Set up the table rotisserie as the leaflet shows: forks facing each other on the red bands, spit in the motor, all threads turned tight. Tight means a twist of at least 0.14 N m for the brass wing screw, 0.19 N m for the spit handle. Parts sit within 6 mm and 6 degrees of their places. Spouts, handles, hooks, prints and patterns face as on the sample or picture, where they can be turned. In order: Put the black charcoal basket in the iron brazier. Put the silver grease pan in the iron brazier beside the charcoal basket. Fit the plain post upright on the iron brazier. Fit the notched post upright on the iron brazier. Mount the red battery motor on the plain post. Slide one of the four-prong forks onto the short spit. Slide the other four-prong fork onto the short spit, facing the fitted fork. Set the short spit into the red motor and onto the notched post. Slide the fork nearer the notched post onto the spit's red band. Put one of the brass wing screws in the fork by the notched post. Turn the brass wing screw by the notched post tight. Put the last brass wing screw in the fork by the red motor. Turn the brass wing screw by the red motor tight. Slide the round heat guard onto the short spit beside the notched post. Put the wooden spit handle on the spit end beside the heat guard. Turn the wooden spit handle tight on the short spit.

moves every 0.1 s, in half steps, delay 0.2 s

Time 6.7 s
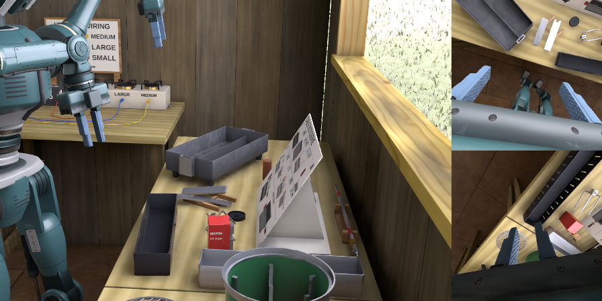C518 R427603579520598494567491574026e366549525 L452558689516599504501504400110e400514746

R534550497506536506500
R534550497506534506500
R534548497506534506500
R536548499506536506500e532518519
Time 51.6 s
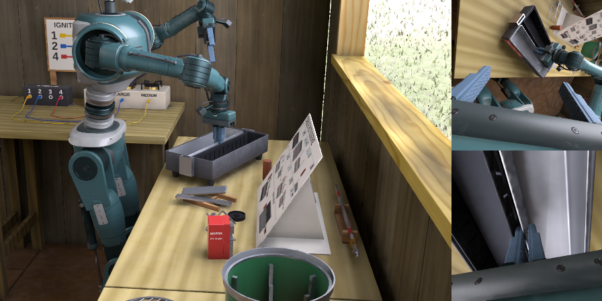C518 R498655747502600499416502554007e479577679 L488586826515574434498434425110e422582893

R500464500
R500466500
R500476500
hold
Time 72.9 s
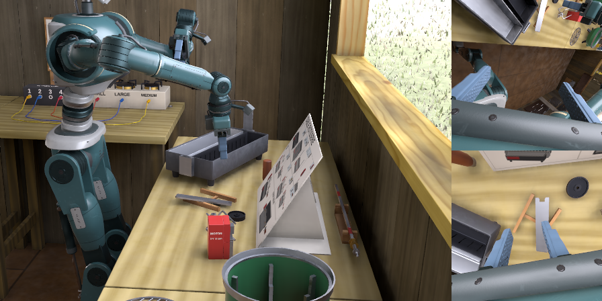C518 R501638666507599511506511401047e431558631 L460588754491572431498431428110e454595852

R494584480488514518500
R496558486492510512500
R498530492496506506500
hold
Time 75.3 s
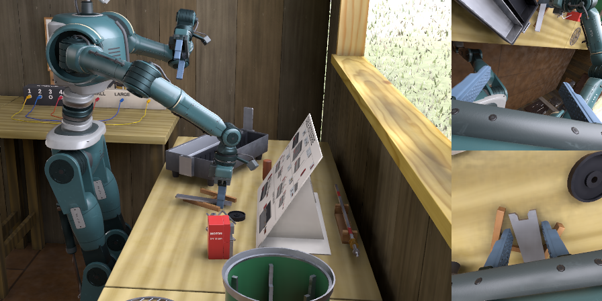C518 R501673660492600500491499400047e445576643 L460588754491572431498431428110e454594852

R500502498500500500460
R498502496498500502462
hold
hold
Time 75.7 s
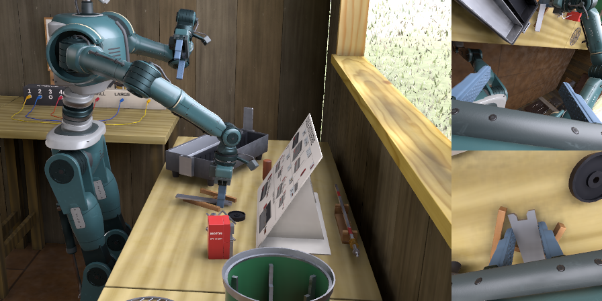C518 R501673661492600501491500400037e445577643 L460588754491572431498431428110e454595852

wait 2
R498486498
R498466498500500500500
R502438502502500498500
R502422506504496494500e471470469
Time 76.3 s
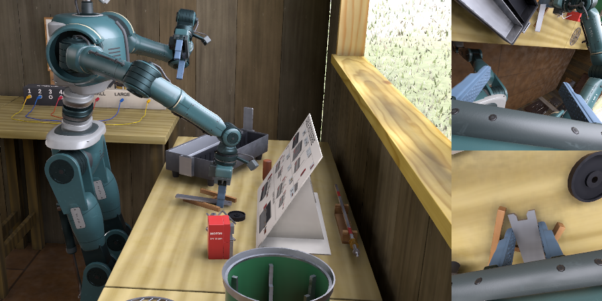C518 R500672660492600500491499400037e445576643 L460588754491572431498431428110e454595852

R500422508508490486500e457472457
R500434510515486478500e445474455
R500440512517484472500e443476457
R500442514517482472500
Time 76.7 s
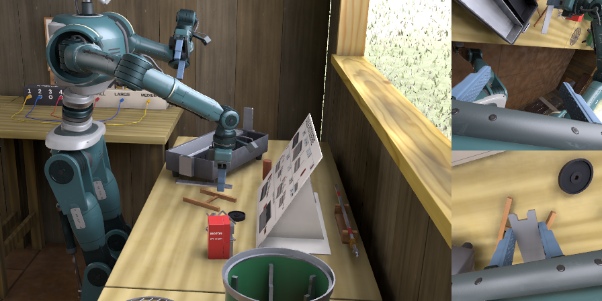C518 R500658661497600503495503400037e439570636 L460588754491572431498431428110e454595852

R500442514517482472500
R498444514517482474500
R498444514519484474500
R498444514519484474500
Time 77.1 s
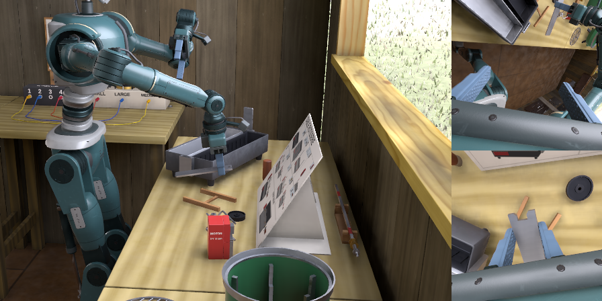C518 R500646664517597515509514401037e426566627 L460588754491572431498431428110e454594852

R498442514517482472500
R498442514517482472500
R496444516517482472500
R494448518517484474500
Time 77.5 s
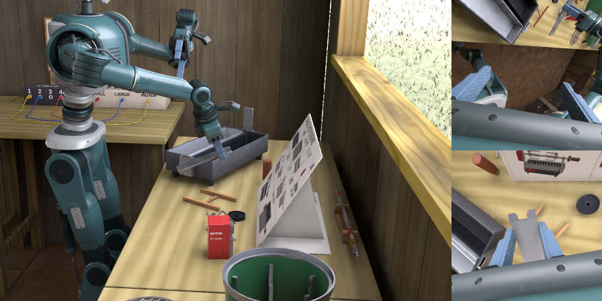C518 R499634667533589530525523406037e414566622 L460588754491572431498431428110e454594852

R492452520517484474500
R489454522517482472500
R485458526517482472500
R483462528517482472500
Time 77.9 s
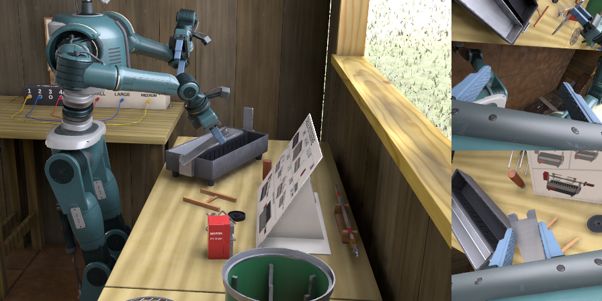C518 R498623671545577545542527413037e404568619 L460588754491572431498431428110e454594852

R481468532517482474500
R477472535517482472500
R473478537517482472500
R469484541517482472500
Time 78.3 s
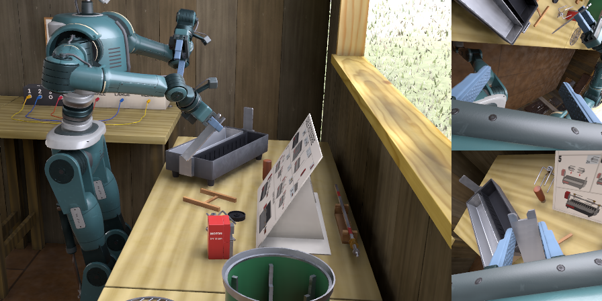C518 R495615676552561560558527423037e397569618 L460588754491572431498431428110e454594852

R467488545517482472500
R467492545517482472500
R465494545517482472500
R463496545517482472500
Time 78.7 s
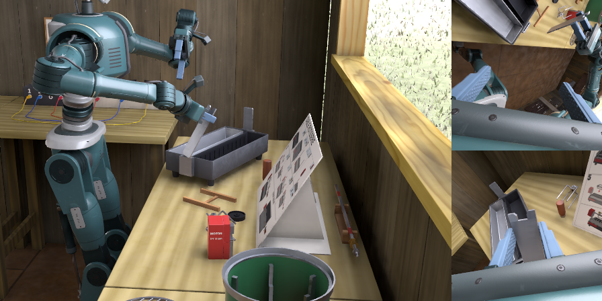C518 R490611684554544572571523433037e391571617 L460588754491572431498431428110e454594852

R463498545517482472500
R463500545517482472500
R465506543517482472500
R467512539519482472500
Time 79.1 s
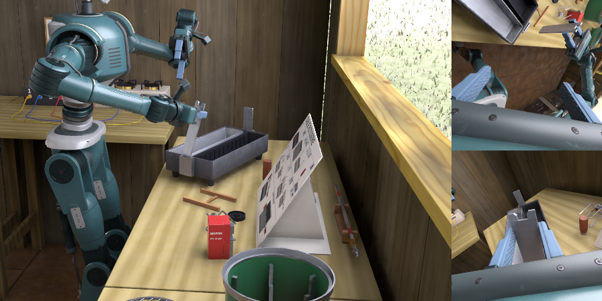C518 R481611695550521584583513446037e391572617 L460588754491572431498431428110e454594852

R473512529515486478500
R481508522510492484500
R490504512506496490500
hold
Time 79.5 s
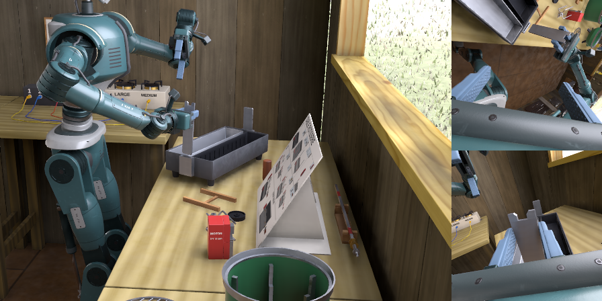C518 R475613703542502591591503458037e396574618 L460588754491572431498431428110e454594852

hold
hold
R498508498500498500500
R498518498498498500500
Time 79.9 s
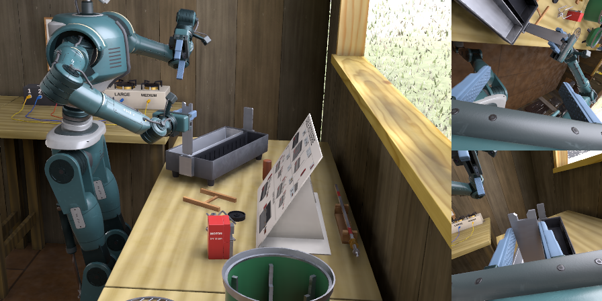C518 R473613704541498591591500459037e398575618 L460588754491572431498431428110e454594852

R498520498
R500514498
R500508500
hold
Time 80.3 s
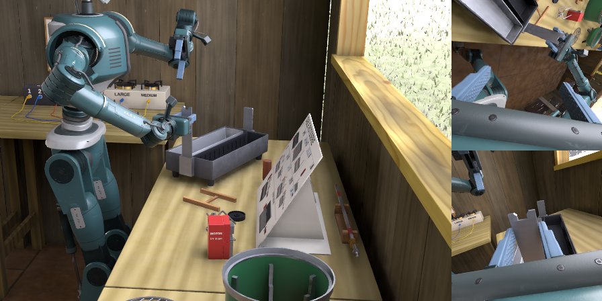C518 R473617704540498592592500460037e399576618 L460588754491572431498431428110e454594852

hold
hold
R500512500e512496500
R500528500e518502502
R502536500
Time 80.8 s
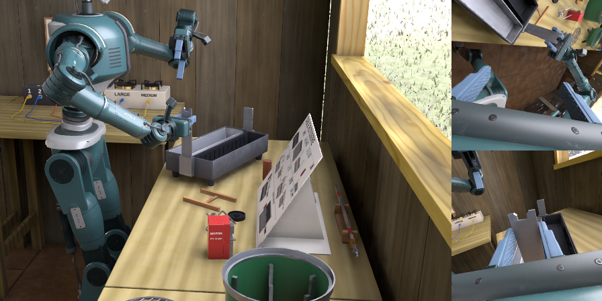C518 R473617704540499592592501460037e399577618 L460588754491572431498431428110e454594852

R502538500
R502534500
R502532500
R502526500
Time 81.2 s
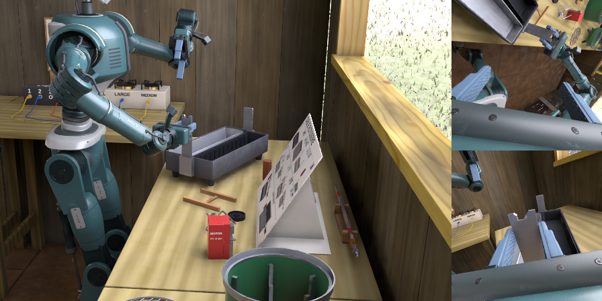C518 R473624704540499592592501460037e403578619 L460588754491572431498431428110e454595852

R500518500
R500510500
hold
hold
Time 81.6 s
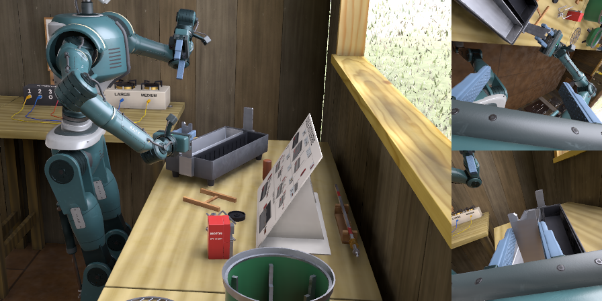C518 R473630704540498592592501460037e406581620 L460588754491572431498431428110e454595852

R502508500498500500519
hold
hold
hold
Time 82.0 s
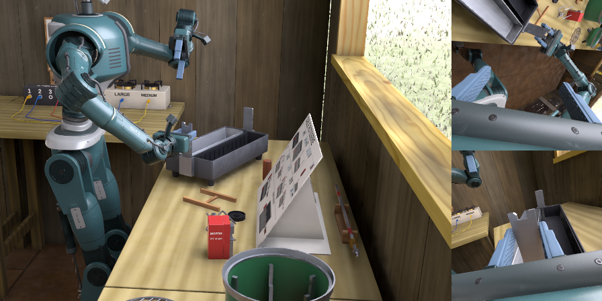C518 R473630704540499592592500460043e406581620 L460588754491572431498431428110e454595852

hold
hold
hold
hold
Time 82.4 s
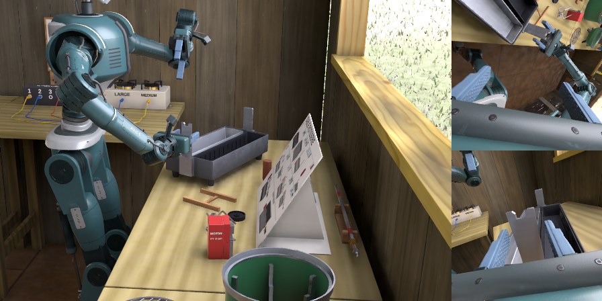C518 R473631704540499592592500460056e407581620 L460588754491572431498431428110e454595852

R498500498
R494500490
R490500480
R485500466
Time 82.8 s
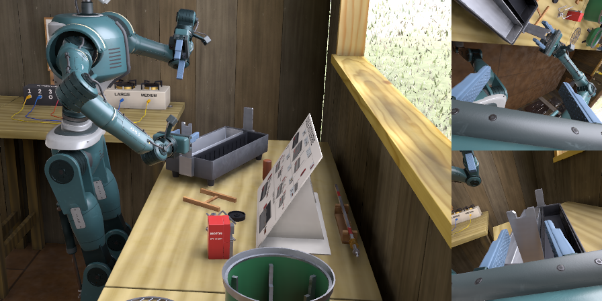C518 R473631704540499592592500460056e406581620 L460588754491572431498431428110e454595852

R481500458
R483500462
R489500472
R494500486
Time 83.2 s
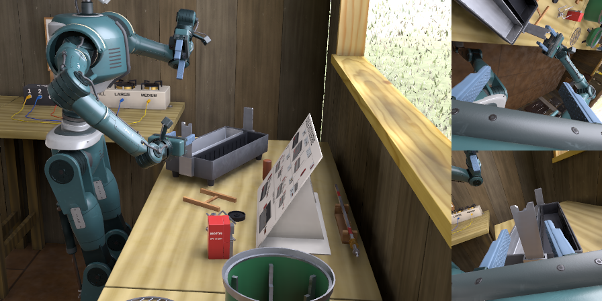C518 R470631696540499592592500460056e402579619 L460588754491572431498431428110e454595852

hold
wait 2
L504500500500500498500
L512500496498500494500
L522500495494500488500
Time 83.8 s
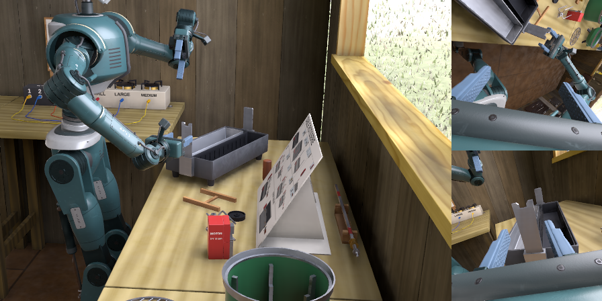C518 R469631693540499592592500460056e399578619 L460588754491572431498431428110e454595852

L534502493492500480500e494500508
L548500493491500470500e492496512
L560498493491500462500e492496514
L570498494491500456500e490502516
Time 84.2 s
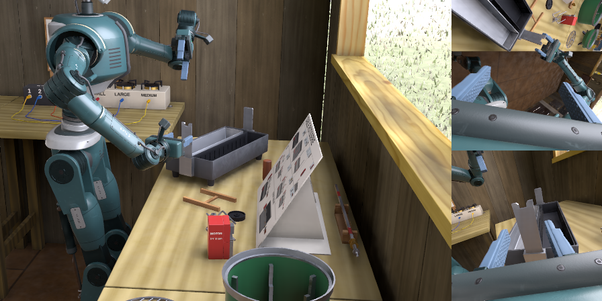C518 R469631693540499592592500460056e400578619 L464588753497570429492429430110e453595852

L580496498493500446500e490498514
L588494504496502436500e486500518
L594490510500504428500e484500520
L596486516506504420500e484500520
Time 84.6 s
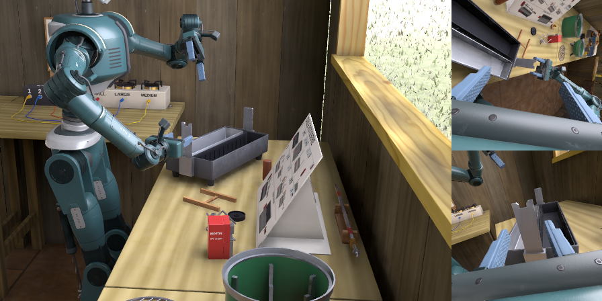C518 R469631693540499592592500460056e400578619 L479588752519563424469431435110e451594855

L595480524514504412500e481498522
L591476530522506405500e479498524
L585470538530506399500e477496525
L575464544539506395500
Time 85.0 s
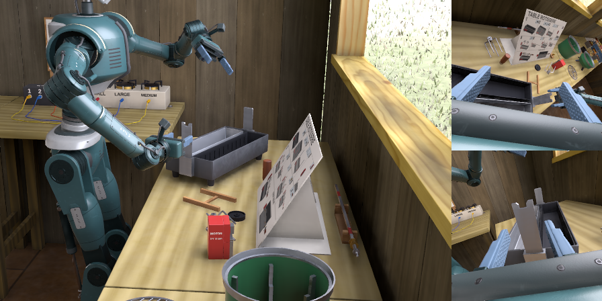C518 R469631693540499592592500460056e400578619 L499585755548545425435462435110e448594859

L561454551549504389500
L545444561555504381500
L524432571561504377500
L498426574565502382500
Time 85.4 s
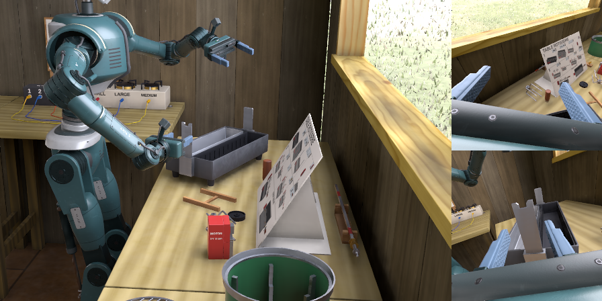C518 R469631693540499592592500460056e400578619 L514578762569521430427525436110e443593865

L474430571567504386500
L455446561571508392500
L443470553576510400500
L435494544582512406500
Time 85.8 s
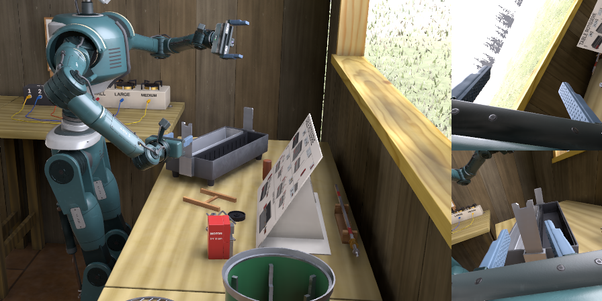C518 R469631693540499592592500460056e400578619 L516562779570485430492595471110e431587875

L431518540584516414500
L431542540586520426500
L437558547584522436500
L441570553581524446500
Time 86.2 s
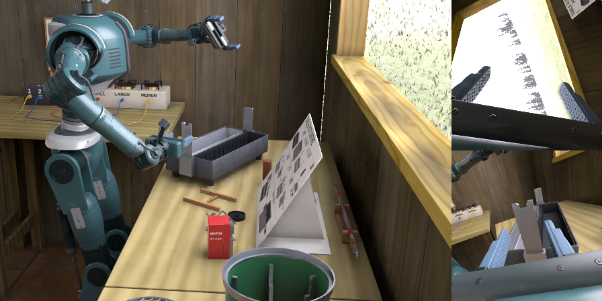C518 R469631693540499592592500460056e400578619 L503560789553487416558578524110e416578883

L447574559579524454500
L450572565575524464500
L454568569567522474500
L460560569561520479500
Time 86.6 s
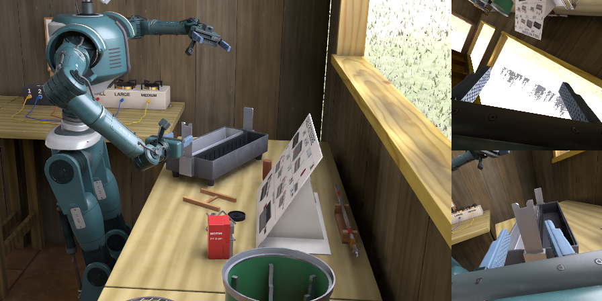C518 R469631693540499592592500460056e400578619 L491574800540521411586524545110e403569886

L464552565552520485500
L469540559544516491500e472474497
L475530551534512495500
L481522538526510499500
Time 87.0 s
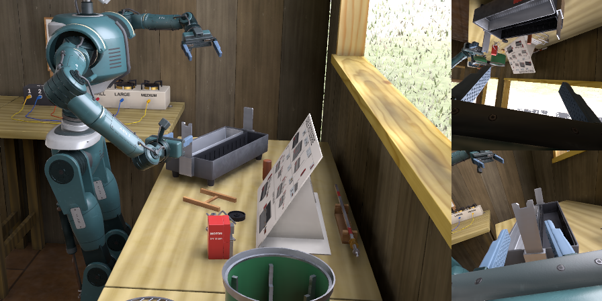C518 R469631693540499592592500460056e400578619 L482587814534552422593489534110e394564887

L489514524516506498500
L494506510
L498502502502500500500
L500500500
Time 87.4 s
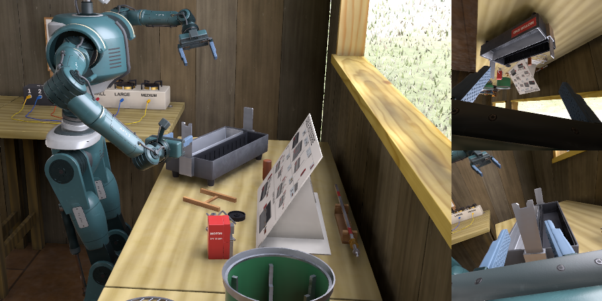C518 R469631693540499592592500460056e400578619 L478592823531566432595480524110e390560886

hold
hold
B505499500
B517496500
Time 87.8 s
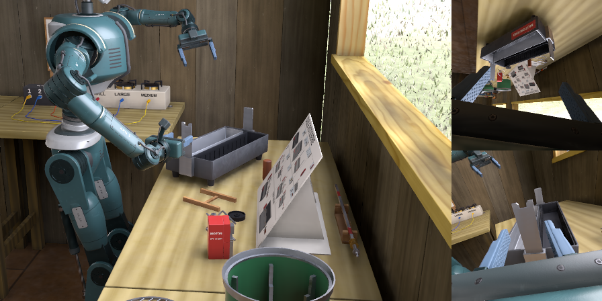C518 R469631693540499592592500460056e400578619 L478593823531567432595480524110e390560886

B533491500
B546488500
B552486499
B552486499
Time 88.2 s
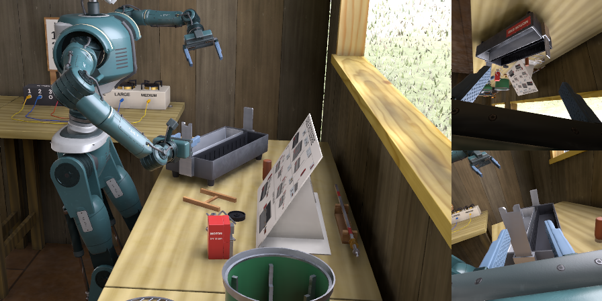C518 R477630691540499592592500460056e406578617 L486592821532566432595479524110e396560884

B546487500
B534491500
B518495500
hold
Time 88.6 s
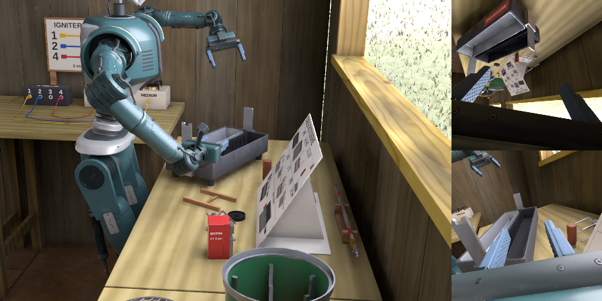C518 R499631684540499592592500460056e427578610 L508593813531567432595480524110e418560877

hold
hold
hold
hold
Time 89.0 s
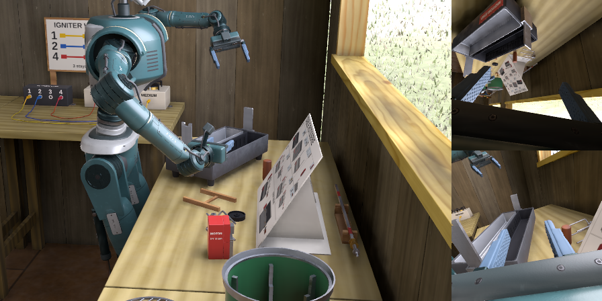C518 R500630683540499592592500460056e432578608 L510592813531567432595480524110e422560876

hold
R500500498500500500526
R500502488496502506500
R503506474492506514500
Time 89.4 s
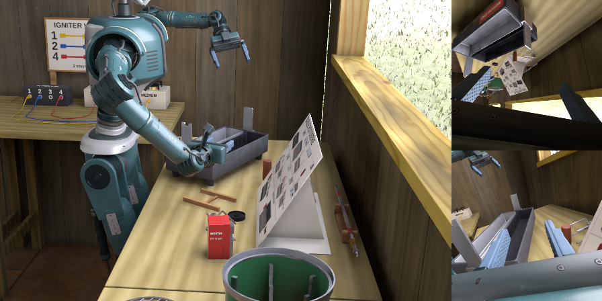C518 R501631683540499592592500460056e431578608 L510592813531567432595480524110e422560876

R503508456485510522500
R503510444481512526500
R503510438479512528500
R503510438479514530500
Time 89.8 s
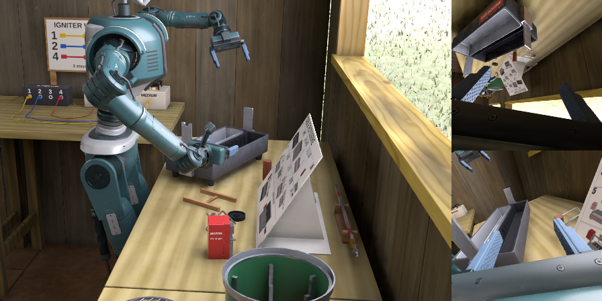C518 R501632676544511589589507455082e427576607 L510592813531567432595480524110e422560876

R501512438479514530500
R501512438479514530500
R501512438479512532500
R504512436479514532500
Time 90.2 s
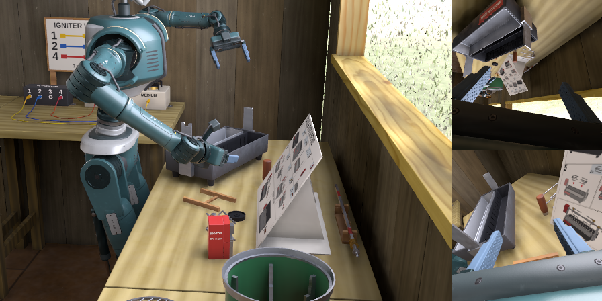C518 R502634663548533581582518445082e417572607 L510592813531567432595480524110e422560876

R502512436479514530500
R499512438479514530500
R499510438479512530500
R500510436479512530500
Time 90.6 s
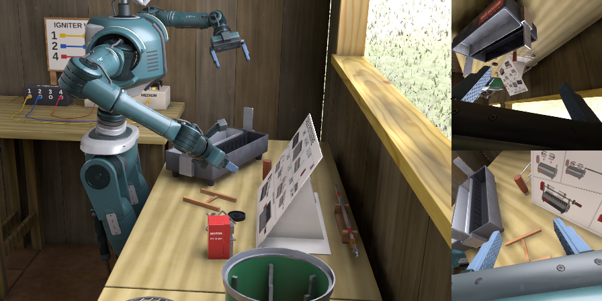C518 R502637650545555570571526434082e412569607 L510592813531567432595480524110e422560876

R500510436479514532500
R500510436479514532500
R498510436479514530500
R496510436479514530500
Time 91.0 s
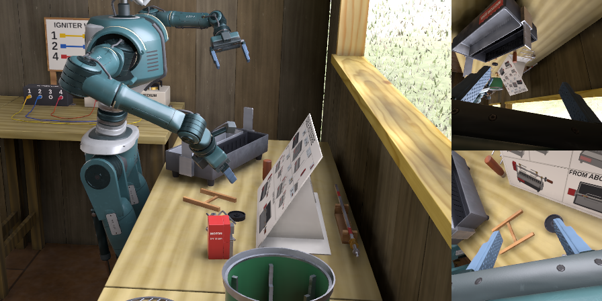C518 R502638636537574557558529424082e412568607 L510592813531567432595480524110e422560876

R497508438479512530500
R497508438479512530500
R498508436477514529500
R496506436477514529500
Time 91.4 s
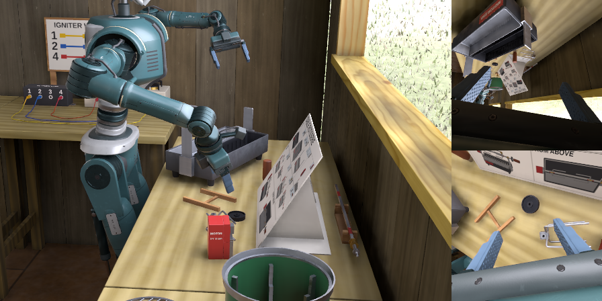C518 R501640623524588542544528415082e416569607 L510592813531567432595480524110e422560876

R495506438479512530500
R495506438479512530500
R496506436479512530500
R496504436479514530500
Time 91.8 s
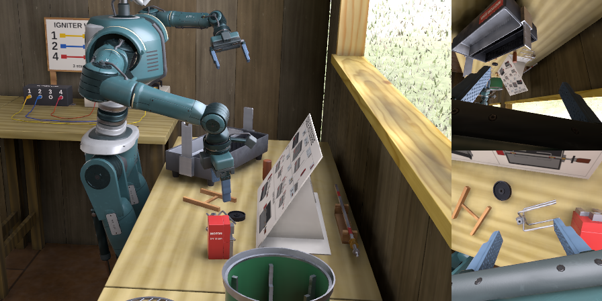C518 R500642609507596526530523407082e423572607 L510592813531567432595480524110e422560876

R495502438477514529500e552508507
R495502438477512529500e560504509
R495502438479512530500
R495502440479512528500
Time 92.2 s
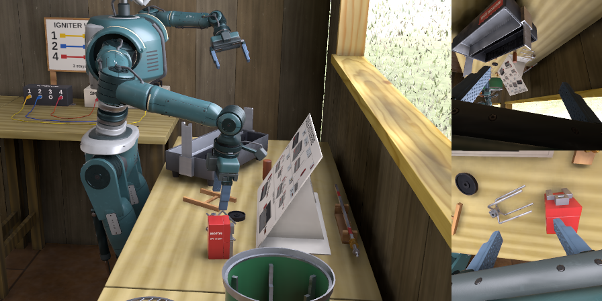C518 R499643596487599511516513402082e433574608 L510592813531567432595480524110e422560876

R495502450483510524500
R497502464488506518500
R498500482
R500500494496500502500
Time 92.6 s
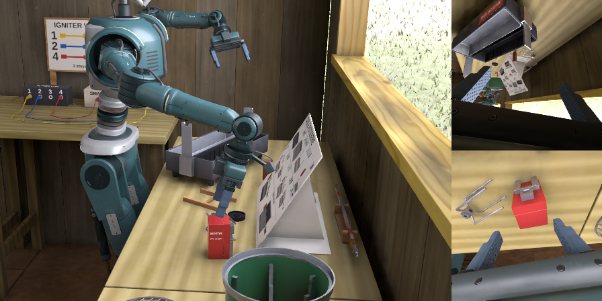C518 R498643585471596501507503400082e446576612 L510592813531567432595480524110e422560876

R500500498498500500500
hold
hold
hold
hold
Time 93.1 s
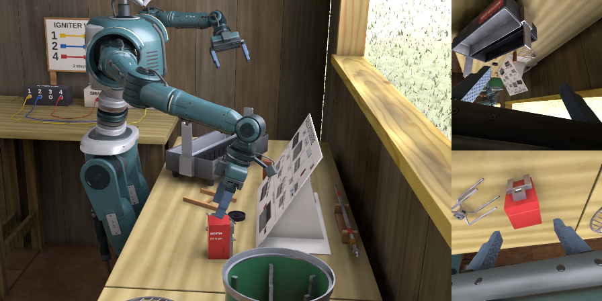C518 R498643582467594498506500400082e449576613 L510592813531567432595480524110e422560876

R500502502
R498502500
R498502500
hold
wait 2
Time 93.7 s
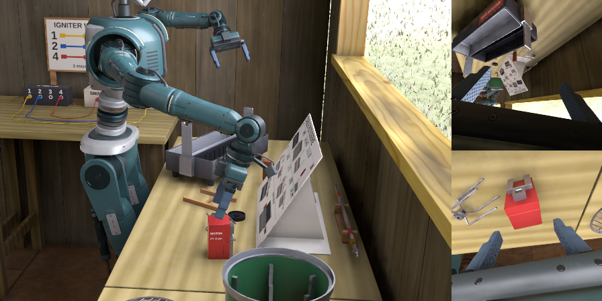C518 R498643583467594498506500400082e449576613 L510592813531567432595480524110e422560876

R500516500
R500534500
R500546500
R502548500
R500550500
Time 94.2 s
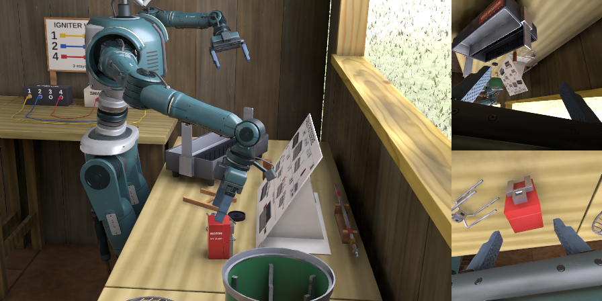C518 R498647583467594498506500400082e449578613 L510592813531567432595480524110e422560876

R500546500
R500530500
hold
hold
